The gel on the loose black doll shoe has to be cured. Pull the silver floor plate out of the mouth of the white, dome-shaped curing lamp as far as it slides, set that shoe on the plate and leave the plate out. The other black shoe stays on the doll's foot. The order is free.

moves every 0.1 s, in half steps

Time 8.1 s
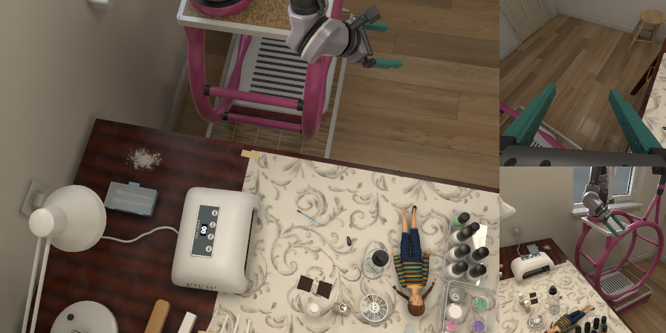C569 R562759418573562529527513404080e496632438

R500498502
R498502494500506502500
R495510482500516502500
R489518469500526504500
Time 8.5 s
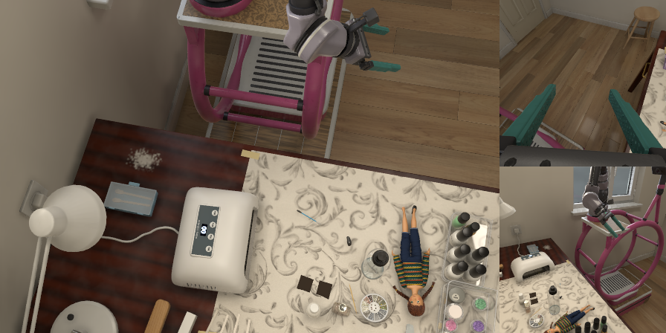C569 R562760415574563524519514403080e496632438

R486524455499534506460
R482526449499538506460
R482526449499540506460
R480526450499540506500
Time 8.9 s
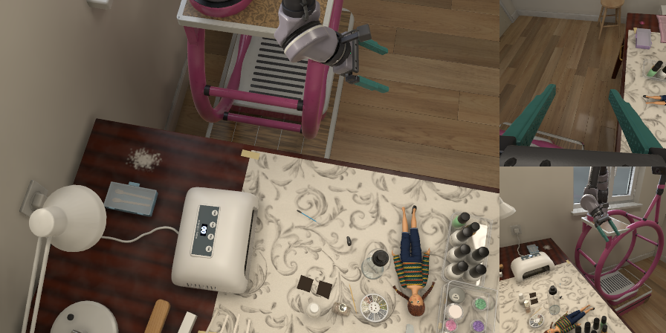C569 R558766405575566503492514401078e498633436

R478526450499540506500
R478526450499540506460
R478526450499540506460
R476526452501540506500
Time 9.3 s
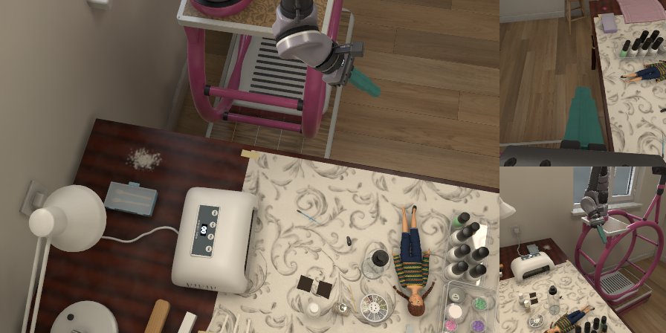C569 R553772394570569482464513407000e501635435

R474526452501540508500
R472526450499540508500
R472526452499538506500
R470526452499540506500
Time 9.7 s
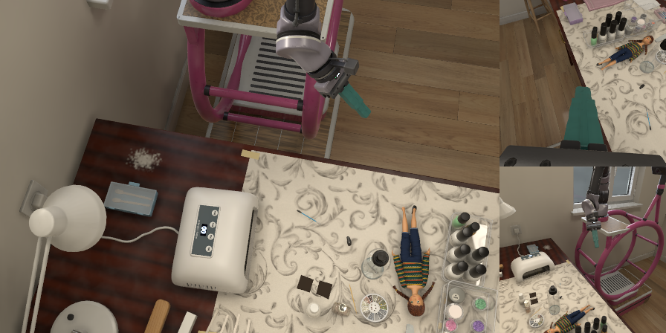C569 R547778384559573465440511421000e507638435

R470524452499540506500
R470524454499540506500
R468524455499540506500
R466526459499540508500e562530519
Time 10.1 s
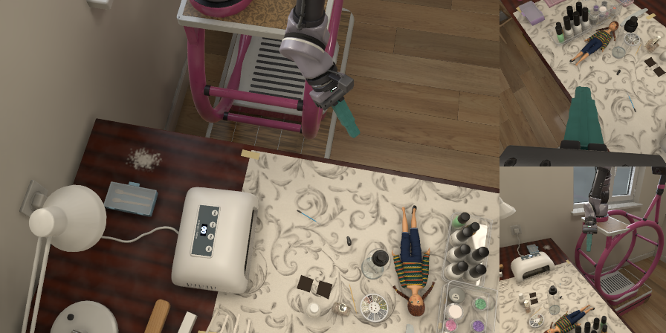C569 R542783375546574451422508438000e515643435

R466526459499540508500e577538532
R468526458499540506500e583546537
R466524459499540506500e584550539
R465524461499540506500e582554539
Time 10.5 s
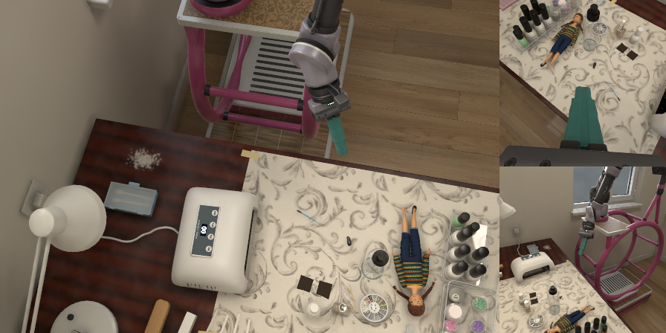C569 R534789365524576440406503466000e531651441

R465522463499540508500e575558538
R465524463499540506500e573564534
R463524465500540504500e569568530
R463524465500540502500e562570525
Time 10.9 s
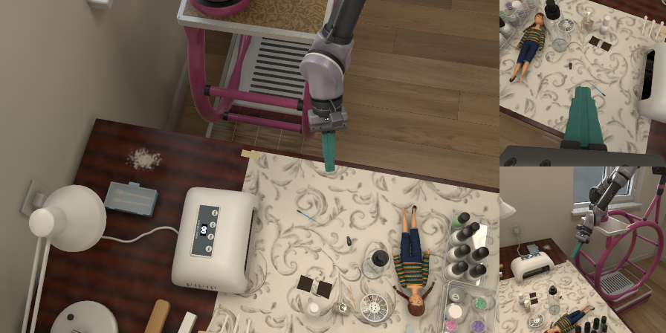C569 R526794357504577436400500494000e546664447

R465522467498540502500e551566516
R465522469498540500500e541560505
R463524469498540500500e532554493
R463524469498540500500e523548484
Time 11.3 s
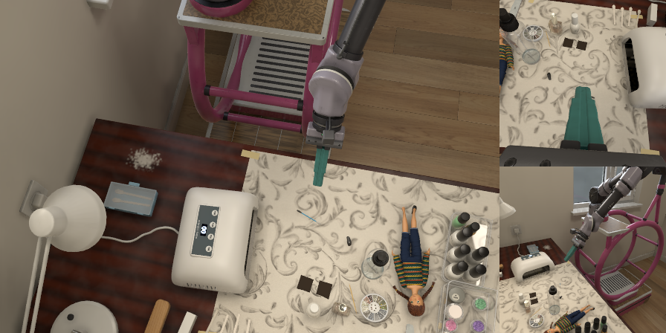C569 R519800350485576437403500523000e554676448

R464524473500542500500e516542477
R464524475500540502500
R466524475500540502500
R466524477500540500500
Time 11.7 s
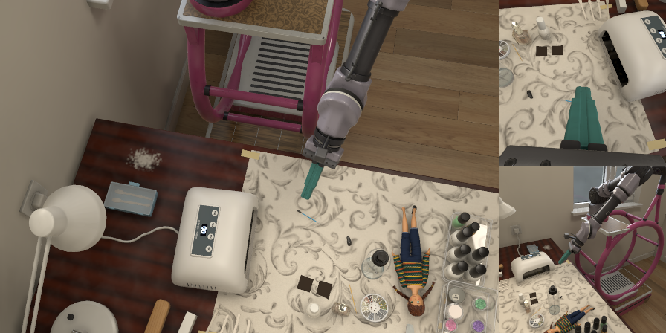C569 R512805344467576444413499550000e556684442

R464524477498540500500
R464524479498540500500
R466524479500540500500
R466524481500540500500
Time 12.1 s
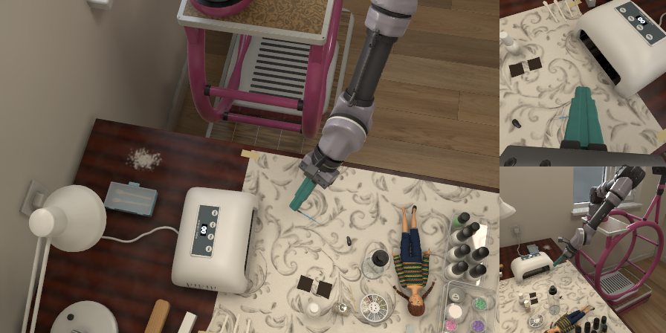C569 R505811340453576455431499572000e553688430

R466526483500540500500
R468526483500540500500
R468524483500540500500
R469524485500540500500
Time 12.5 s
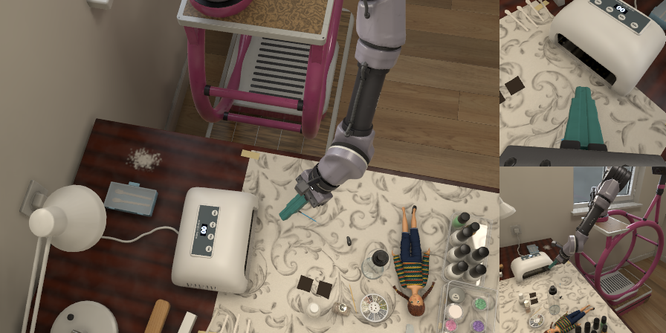C569 R498816336441576471455499589000e544690415

R469526487498540500500
R467530485498538500500
R460536483500538500500e422528412
R454542480500536500500e419536415
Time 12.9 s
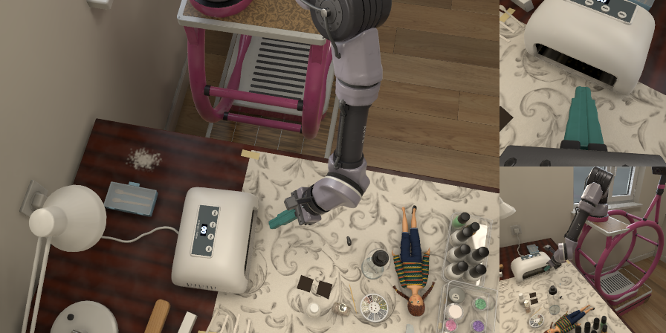C569 R491823332435575488481500598000e531695398

R450546480500530500500e428544428
R459540489500522498500e450540450
R470528497500514498500e467526471
R484512501500508500500e483512485
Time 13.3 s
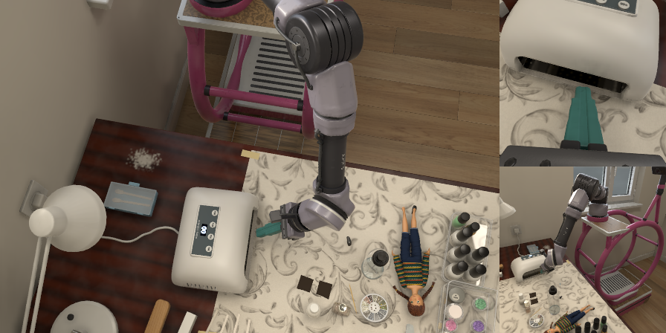C569 R483831330434575497495500600000e520703387

R492504503
hold
hold
hold
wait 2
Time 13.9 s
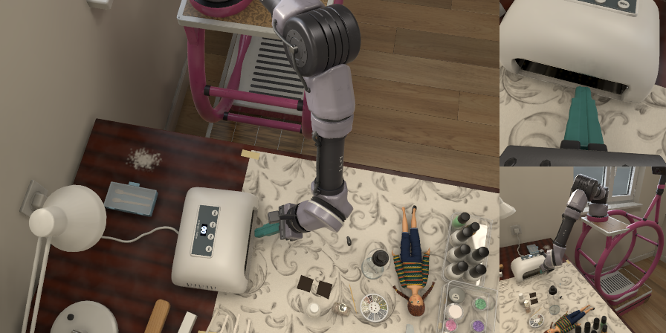C569 R482832330434575498496500600000e518703386

R502494504
hold
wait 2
R498498502
R494500502
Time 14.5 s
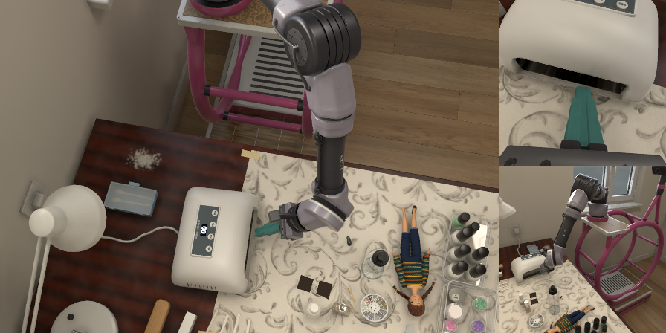C569 R483831330434575498496500600000e519703387

R490500501e487498493
R488502501e481496490
R488500501e481496490
R490502501e487498493
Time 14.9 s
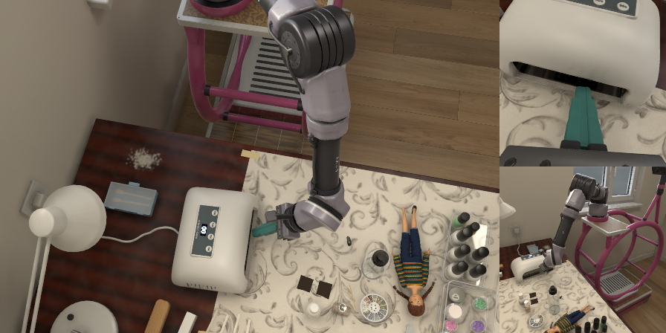C569 R481832330434575498496500600000e516703385

R490500501
R490502501
R488500501
R488500501
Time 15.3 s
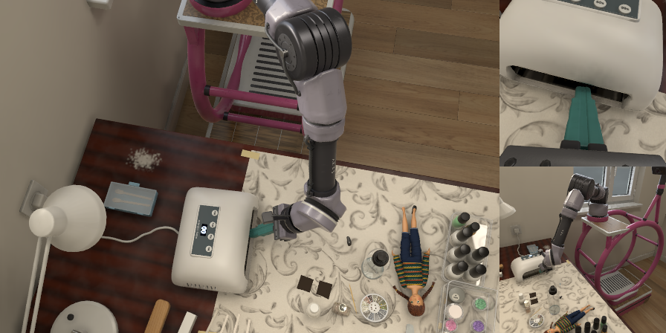C569 R478833330434575498496500600000e514703384

R488500503
R488502503
R488502501498498500500
R490504501
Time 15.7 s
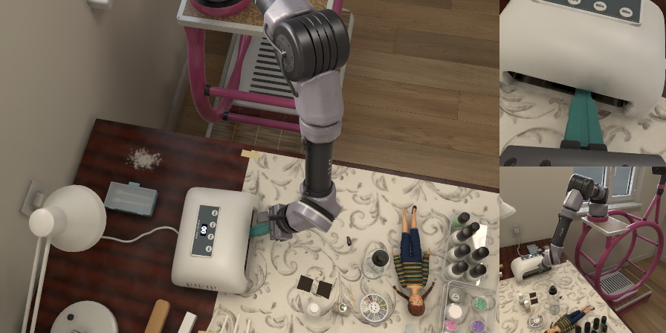C569 R476833330434575497496500600000e514703384

R494506502
R496508502
R498508500
R500508500500500498500
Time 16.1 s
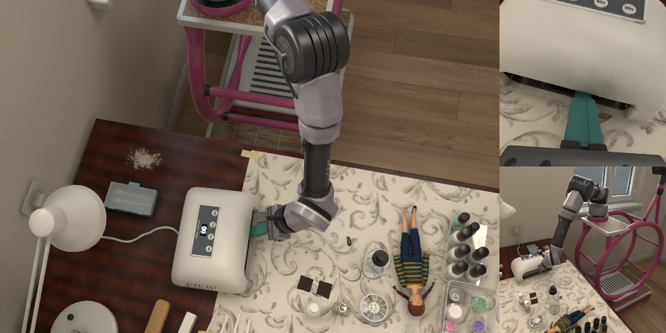C569 R475835330434575497495500600000e514705383

R500498502500500500500
hold
hold
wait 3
R502500500500500498500
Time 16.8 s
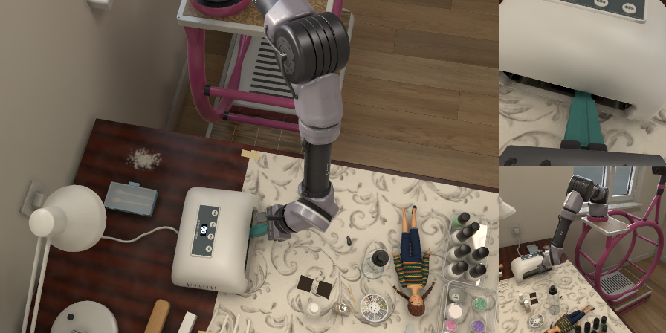C569 R475835330434575497495500600000e514705383

R508500499
R520500498
R536500497
R550500496
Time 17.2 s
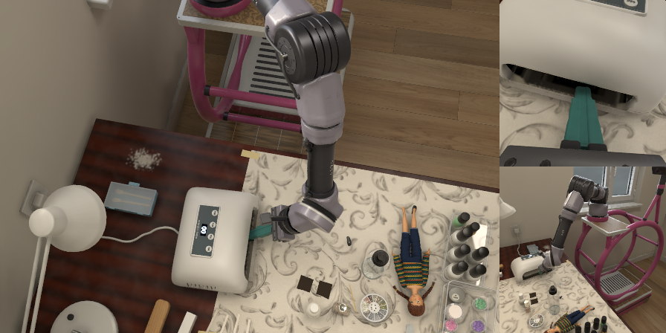C569 R479835330435576497495500600000e515705384

R560500493
R566500492
R566500494e504516500
R556500495e500514496
